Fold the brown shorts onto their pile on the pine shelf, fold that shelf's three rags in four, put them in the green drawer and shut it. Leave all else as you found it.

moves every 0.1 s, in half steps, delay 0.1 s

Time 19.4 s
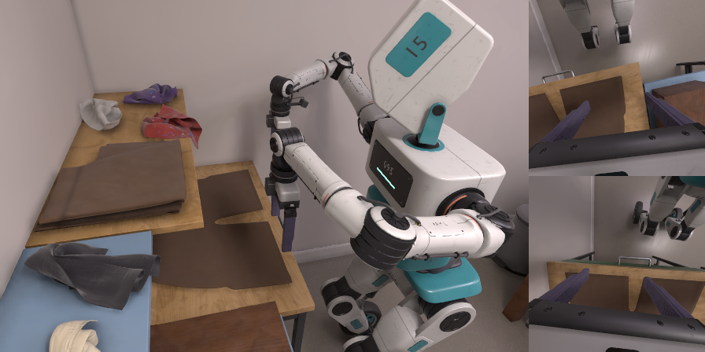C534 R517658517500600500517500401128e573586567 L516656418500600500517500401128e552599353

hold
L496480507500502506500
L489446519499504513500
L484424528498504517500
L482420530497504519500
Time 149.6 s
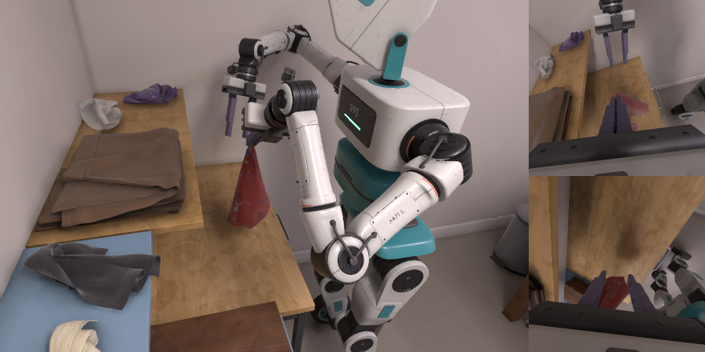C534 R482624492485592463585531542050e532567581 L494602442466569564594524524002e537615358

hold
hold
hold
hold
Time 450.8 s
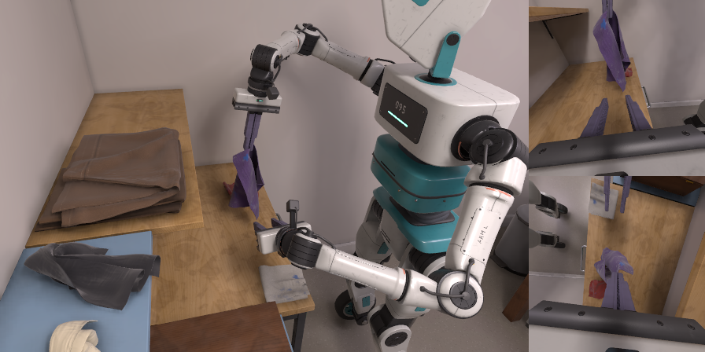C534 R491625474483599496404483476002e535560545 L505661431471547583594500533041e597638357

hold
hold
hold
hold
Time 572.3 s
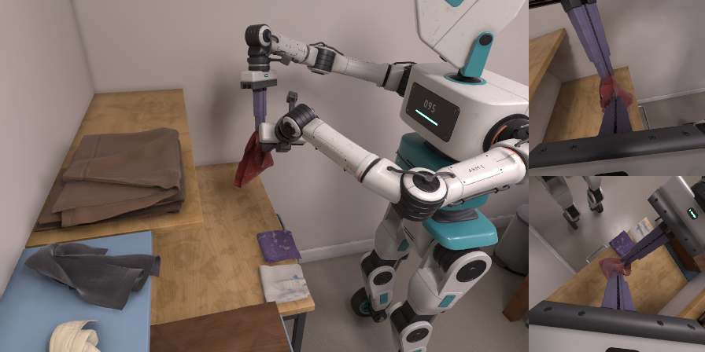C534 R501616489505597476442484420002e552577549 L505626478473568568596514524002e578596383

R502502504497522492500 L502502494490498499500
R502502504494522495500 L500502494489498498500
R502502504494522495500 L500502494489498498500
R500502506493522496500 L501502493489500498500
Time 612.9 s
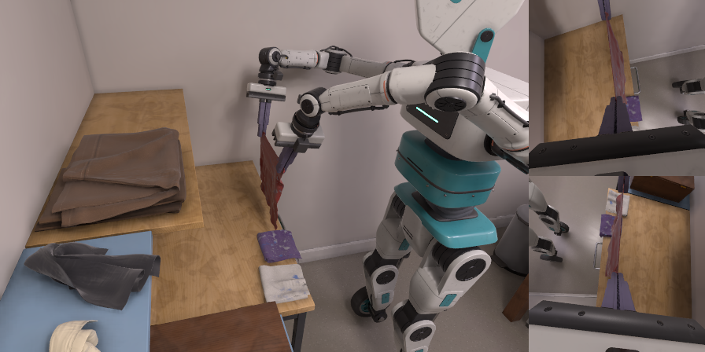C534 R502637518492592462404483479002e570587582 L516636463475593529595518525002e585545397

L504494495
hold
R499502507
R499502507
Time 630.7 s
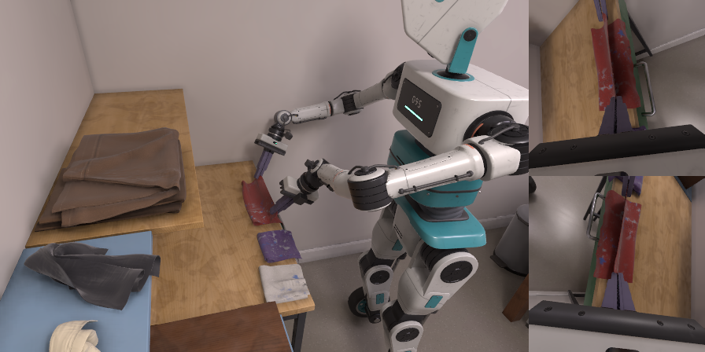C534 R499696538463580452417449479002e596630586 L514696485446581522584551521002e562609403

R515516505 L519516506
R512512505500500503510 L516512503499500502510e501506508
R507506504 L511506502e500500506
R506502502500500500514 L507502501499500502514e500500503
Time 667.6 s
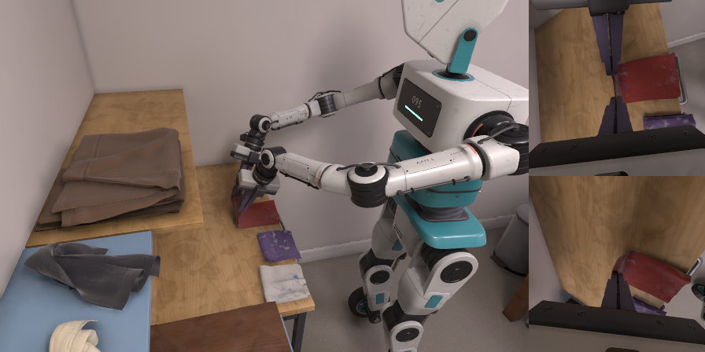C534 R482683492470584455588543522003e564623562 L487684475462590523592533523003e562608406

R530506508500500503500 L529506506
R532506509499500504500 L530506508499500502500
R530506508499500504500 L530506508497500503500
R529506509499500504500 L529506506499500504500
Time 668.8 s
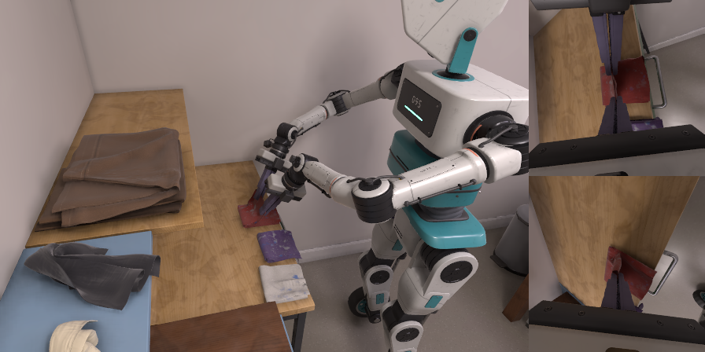C534 R500691496461579453583552521003e580628578 L505691479453586520588543522003e564613398

L504504501499500502500
hold
hold
R506506502500500503500 L506506502
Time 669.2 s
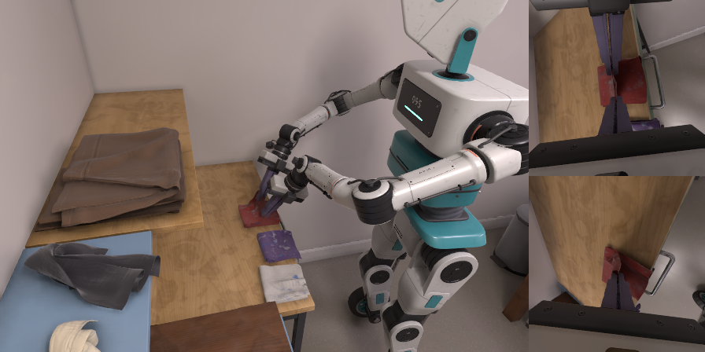C534 R501692497461579453582553520003e582628579 L506692480452585520587544521003e565614399

R513510506 L512510505500500503500
R522514508500500503500 L518514507499500504500
R523516510499500504500 L519514509498500506500
R525518511499500504500 L519516509498500506500
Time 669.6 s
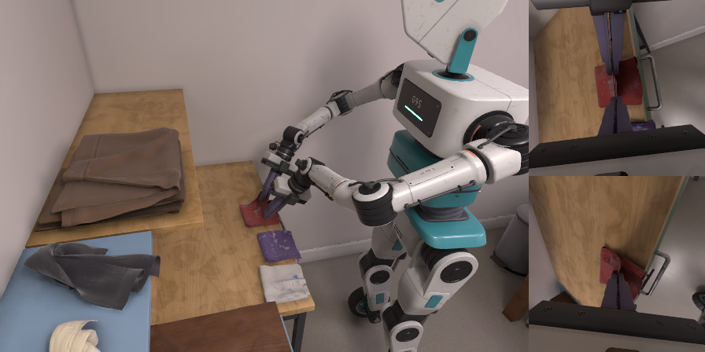C534 R505694498459578453581554521003e585628581 L508695481450585519586546521003e565616399

R523516510499500504500 L521518510500500506500
R520514507 L518516507499500504500
R518510507499500502510 L513510506499500504510
R512506505499500502509 L509506505500500503509
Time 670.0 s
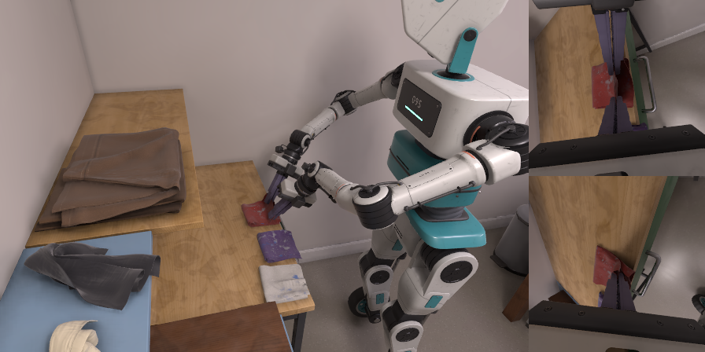C534 R510698500457577452580557520003e590629585 L513698483447582519584550521003e567620401

R506502502500500500513 L506502502500500500513
R504500501500500500500 L506500500
R507498501 L507496501
R515492505497500503500 L514492502499500504500
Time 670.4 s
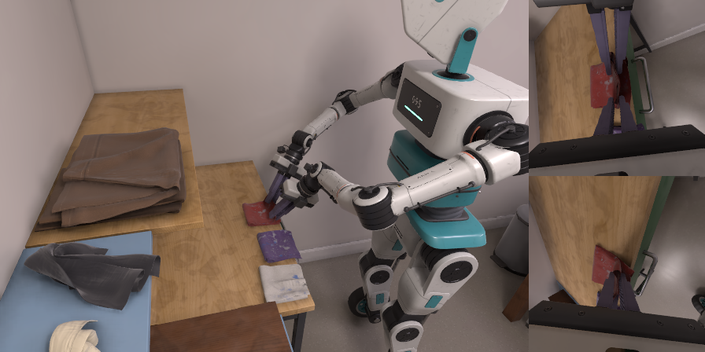C534 R511698501457577452580557520012e591629585 L514699483447582519584550521016e567620401

R522484508498498506504 L521484503499500510504
R529470515498498509500 L533470502499500510500
R532460515495498509500 L537460500499502510500
R521472510 L523472501499502507500
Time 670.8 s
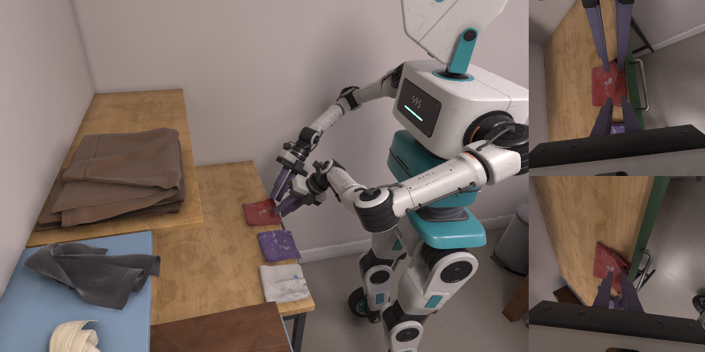C534 R517692504453573450576562519020e598624592 L521692483441578519580556520020e567620398

L506492500499500504500
R500500500
R500500500
B499500500
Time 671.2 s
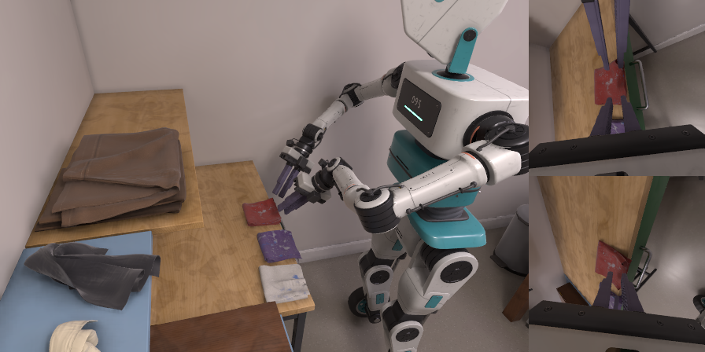C534 R518691504453572449576563519020e599623592 L521691483439577519579558520020e567620398

B490500500
B475500500
L504496501 B462500500
B458500500
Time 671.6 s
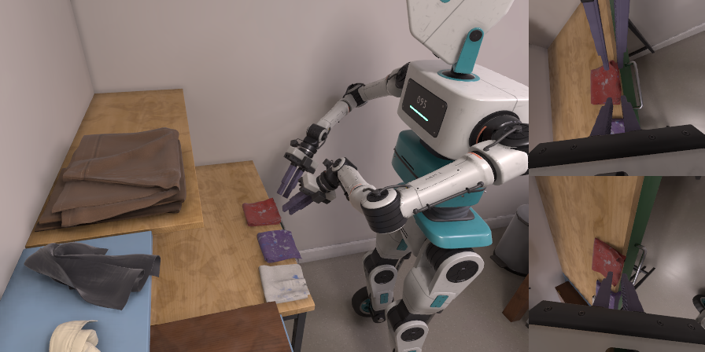C534 R527691505453572449576562519020e608623593 L531691484439577519579558520020e577620399

B463500500
B477500500
hold
hold
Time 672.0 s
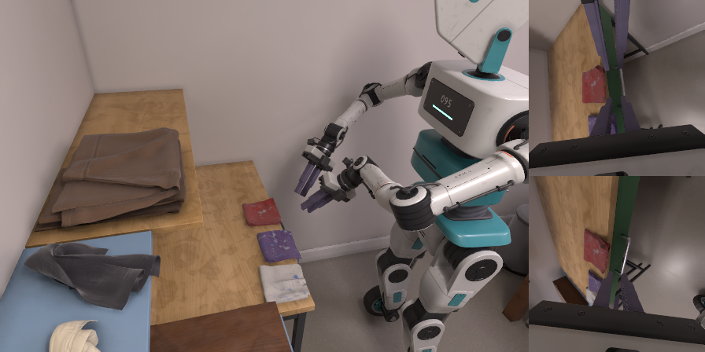C534 R539690506453572449575563519020e619623595 L543691486439577519579558520020e588620400

hold
hold
hold
hold
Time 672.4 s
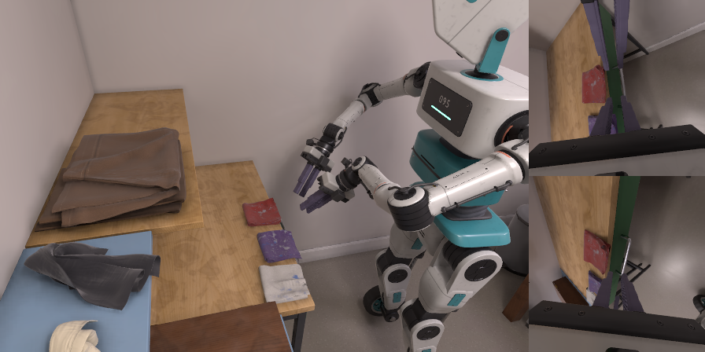C534 R538690506453572449576563519020e618623594 L541691485439577519579558520020e587620400

hold
R492514493505502497500 L501488490500494500504
R485532487511504491500 L503478481497488500508
R483540483512506489500 L501478477497486500500
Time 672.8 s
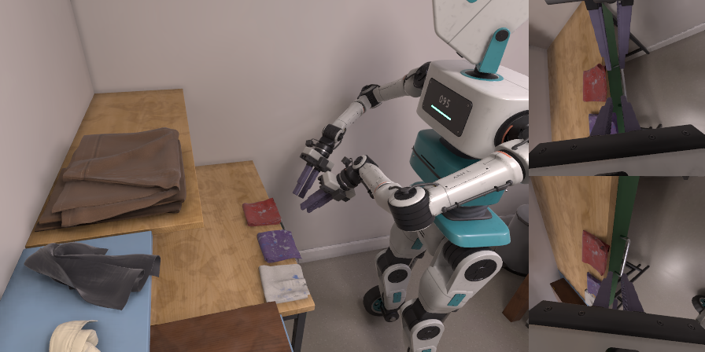C534 R536694505455576453578559520020e616627591 L542689483438577515578558523020e587620400

R485542484512506489503 L501480480497486500511
R483542486514506491500 L503480479496484502500
R482542484512506492500 L501480480496486502504
R482542484512506492500 L501480480497486500500e495488503
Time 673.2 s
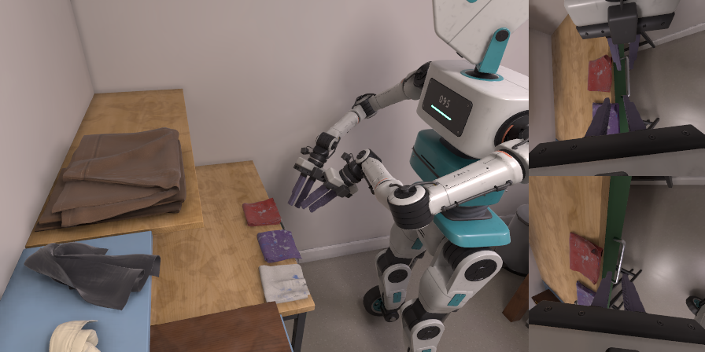C534 R533703501459583462583552522023e610634582 L542684479437577507575559530035e586619400

R483542486514506491500 L503482479497484500504e490482505
R483542486512508489500 L503482479497486500500e489478506
R485540487511506491500 L503480479497486500504e490478505
R486534488507504495500 L503480479497486500500e492478506
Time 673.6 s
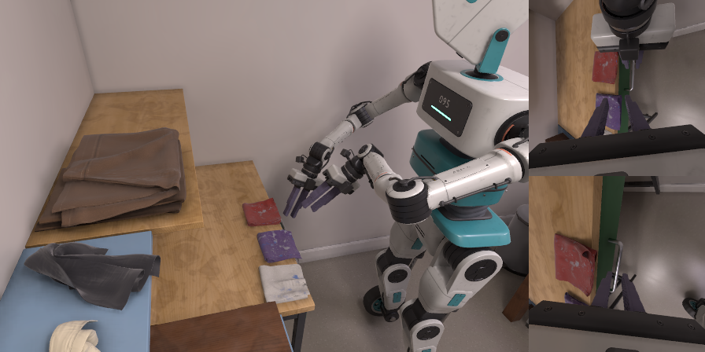C534 R529713498464589471588543522023e604639571 L543680474436577498571560537043e584614401

R488530490 L503482479497486500503e491478508
R487532491 L503480479496486499500e492480506
R485534490 L503480479496486499504e492480509
R487532491 L503480479497486500500e492478509
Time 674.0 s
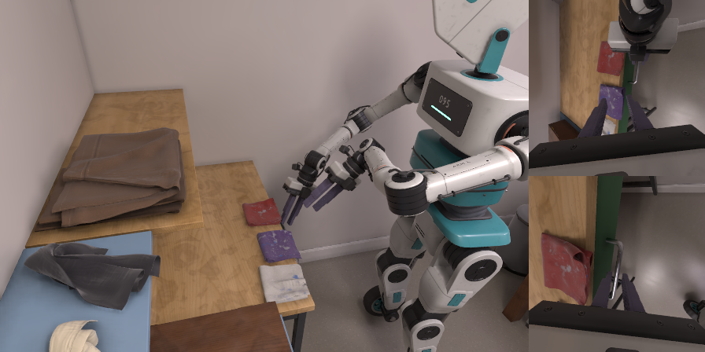C534 R526720495464589473588542522023e602641566 L543675469437577490567561543050e583610402

R490526494 L504482480497486500500e493480508
R495514496 L502488489e496490507
R498504499 L500496497500496500500e499496502
hold
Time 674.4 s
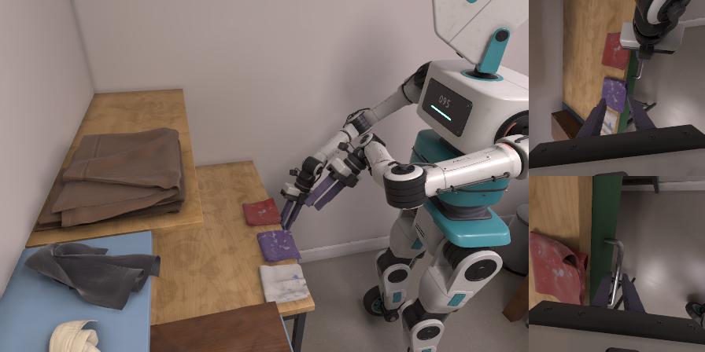C534 R524723495464589473588542522023e601642563 L544673467438577485564561546050e582607403

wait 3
L500502500
L499502502
hold
hold
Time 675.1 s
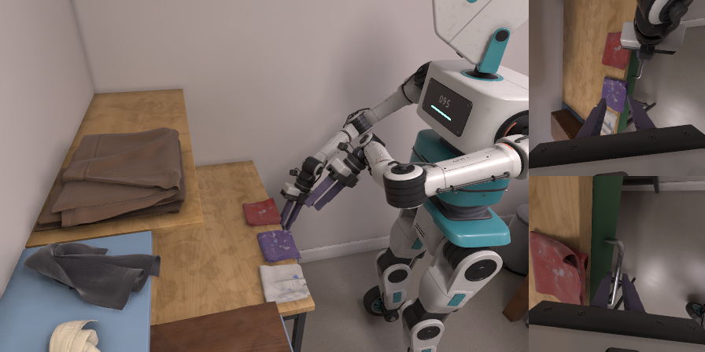C534 R524723494464589473588542522023e601642563 L544673467438577484564561547050e582607403

hold
R498502499500500500491
R498504499500500500477
R498504499
hold
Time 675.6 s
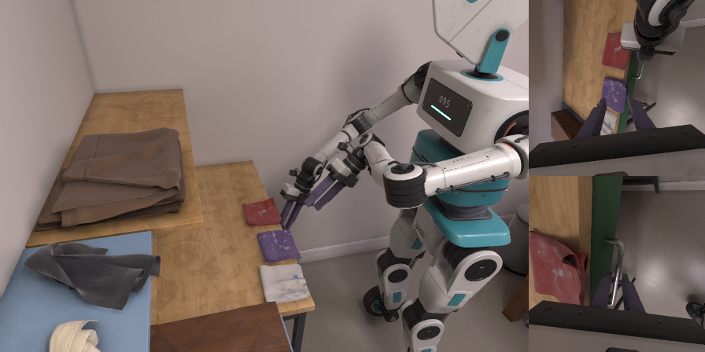C534 R524724494464589473588542522016e601642562 L544673467438577485564561547050e582607404

hold
R502502501501500498500
hold
hold
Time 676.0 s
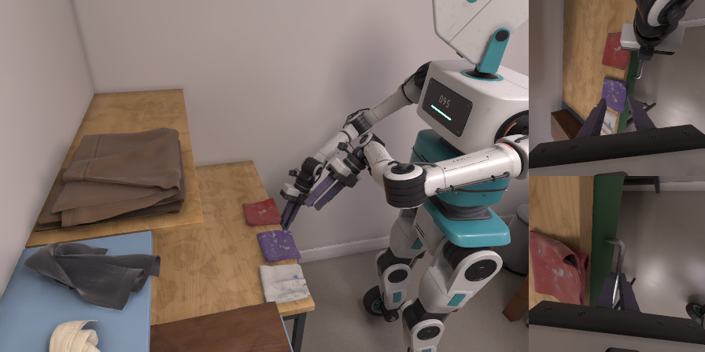C534 R524724494464589473588542522012e601642562 L544673467438577485564561547050e582607403

R504502501
R507502501
R511502502
R516502503
R520502504
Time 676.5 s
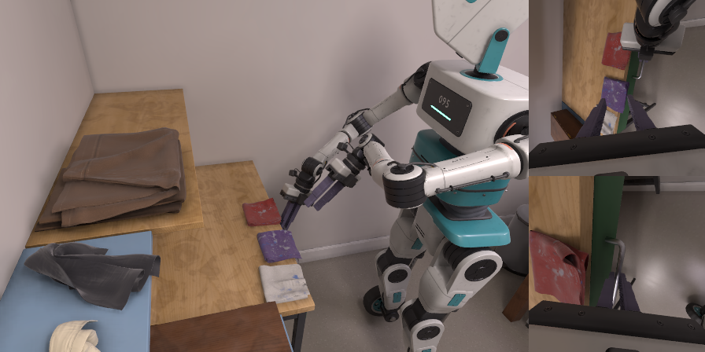C534 R524724494463589473587543522012e601642563 L543673467438577484564561547050e582607403

R522502506
hold
hold
R516502503
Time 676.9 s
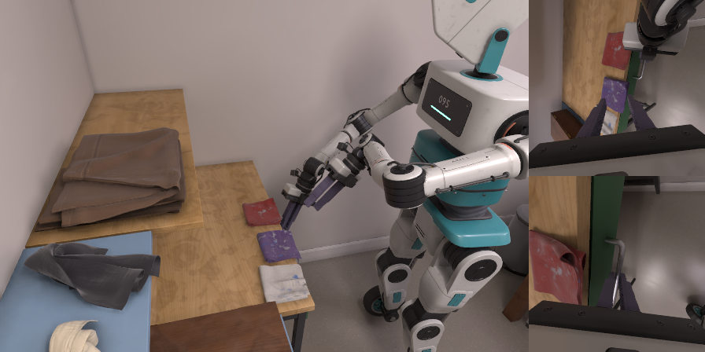C534 R525724495463589473587544522012e602643563 L543673467438577485564561547050e582607403

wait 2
R522502506
R526502507
R530502508
R533502508
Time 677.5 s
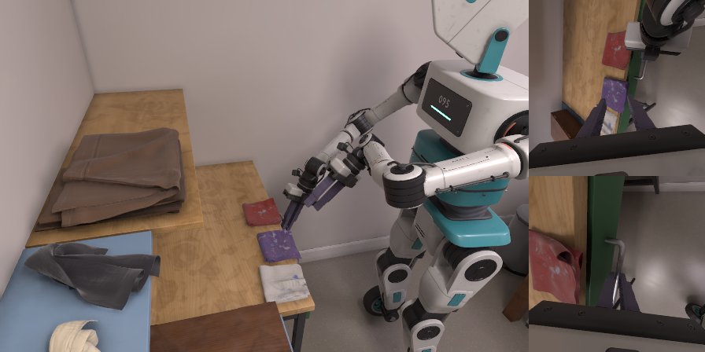C534 R527724495463589473587544522012e604643565 L543673467438577485564561547050e582607403

R533502508
R533502508
R535502509e511496520
R537502509e513494522
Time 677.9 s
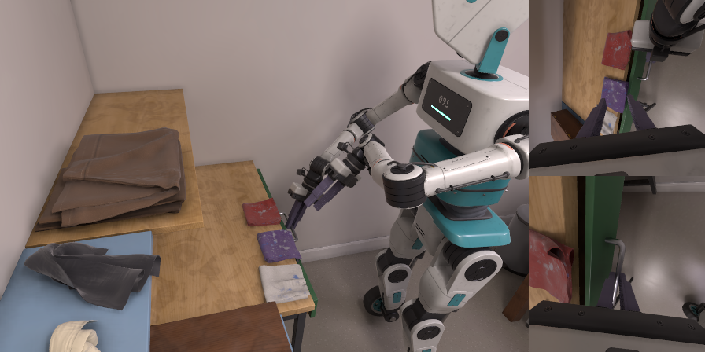C534 R533724496463589473587544522012e606643568 L543673467438577485564561547050e582607403

R539502510
R542502510
R545502510
R543502511
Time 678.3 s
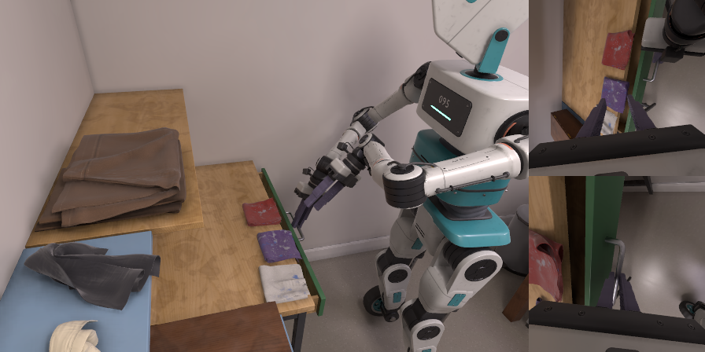C534 R539724498463589473587544522012e610643572 L543673467438577485564561547050e582607403

R533502508
hold
hold
hold
R522502506 L500500497511492496500
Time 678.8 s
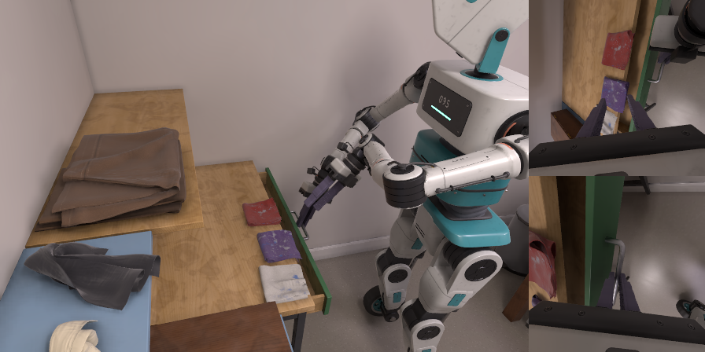C534 R542724499463589473587543522012e612643573 L543673467438577485564561547050e582607403

R535502509501500493500 L498500493522484493503
R546502511 L499502492526480491500
R546504511502500491500 L501502493528480490500
R548504512501500490500 L500500494528480490500
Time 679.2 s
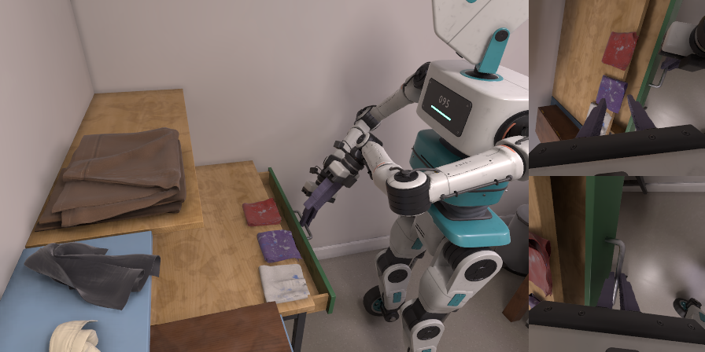C534 R547724500464590473588542523012e615642576 L543674465444582490560549563050e583609396

R550504512502500489500 L498500493526480491505
R555504513502500489500e511490520 L500500494526480491500
R556504514502502489500e511488520 L500500494529480491500
R555504513 L500500494529480491500
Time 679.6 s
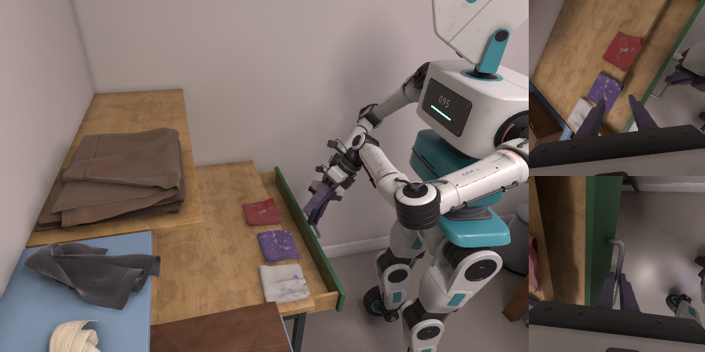C534 R555724502469591474590537523012e617640580 L543674464451587500552529580055e587612388

R555504513502500489500 L497498495526480491500
R555504513502500489500 L498500496526480491500
R555504513502500489500 L498500496526480491503
R555504513502500489500 L500500494528480490500
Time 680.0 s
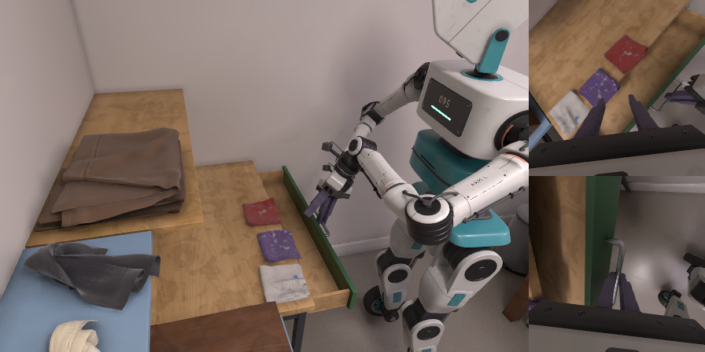C534 R564724504473593475591533523012e621639583 L542674463457590511540508591055e591616381

R555504513502502489500 L497498495528480490504
R552506513 L497498495526480491500
R549506514501500490500 L497498495526480491500
R546506511502500489500 L498498496526480491500
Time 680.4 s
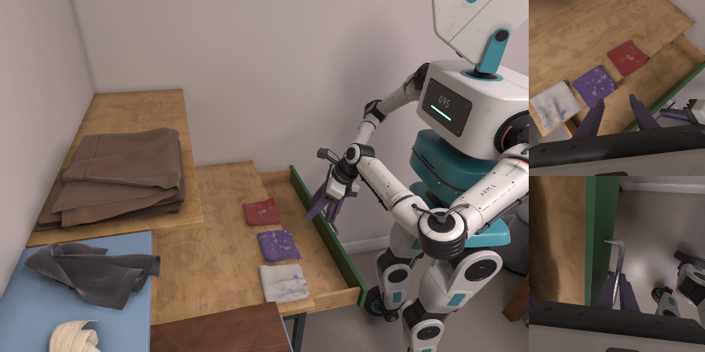C534 R573724506476594476593530524012e624638586 L541674461461589524525485596059e596619375

R543506511 L495498496526482491500
R533506508502502491500e502492507 L498498499517488496500
hold
L500498500500500500500
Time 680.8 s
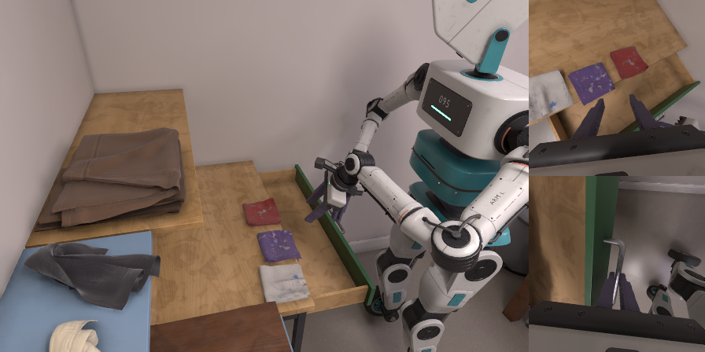C534 R578724508479595477594526524012e625636587 L541673461462587533513470594059e600621371

R513506503
hold
R513506503501500496510
R509504502501500496506
R506504502501500496511
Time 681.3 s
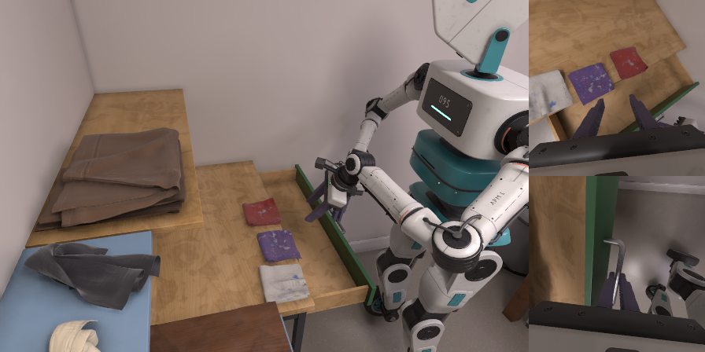C534 R578724508480595477594526524012e624636587 L541673461463587533513470594059e600621371

R506500502
R506492505
R503476505
R506464508500500500505
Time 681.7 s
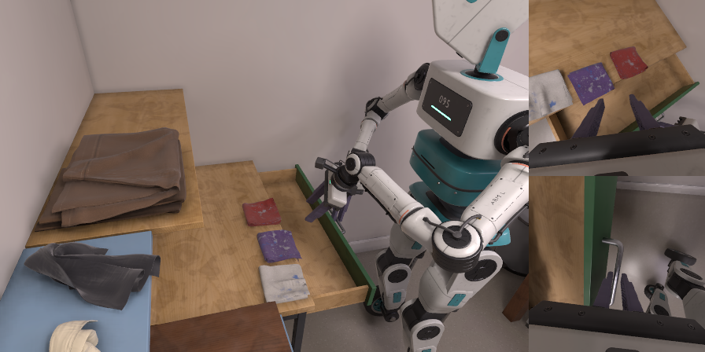C534 R579723509481596478594524524023e624636587 L541673461463587533513470594059e600621371

R506460508
R505456510500500500503
R497440513502492501500
R487424515504482501503
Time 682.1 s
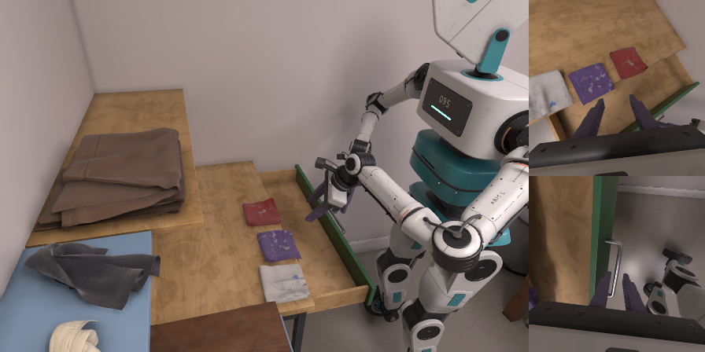C534 R580711511481596478593525526027e624630592 L541673461462587533513470594059e600621371

R481424513506478500500
R478434507507476501500e470466511
R475448502506476502500
R473462498506476502504
